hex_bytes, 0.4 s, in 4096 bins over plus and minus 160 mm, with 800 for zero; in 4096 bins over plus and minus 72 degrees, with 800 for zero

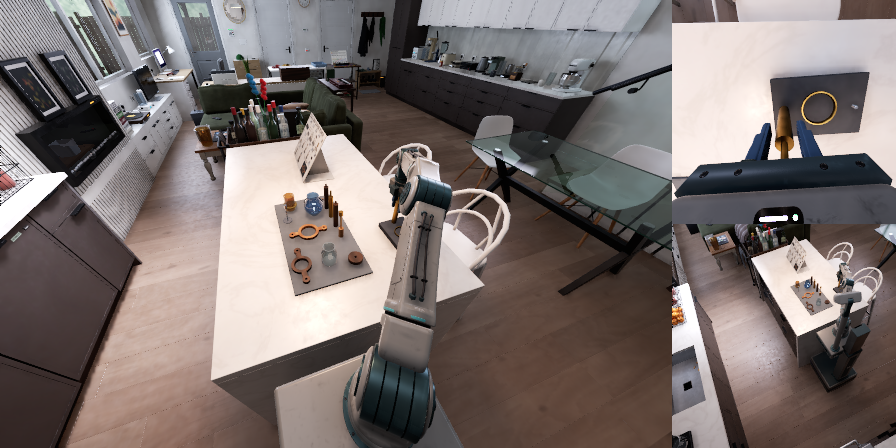R 265 599 766, 1 100 0, 38 0 -92, 36. Base. Head -19 42. Camera 713, 0 67 74, 100 0 0

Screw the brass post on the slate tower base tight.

7FE8017FF806806395AD5800800800800800
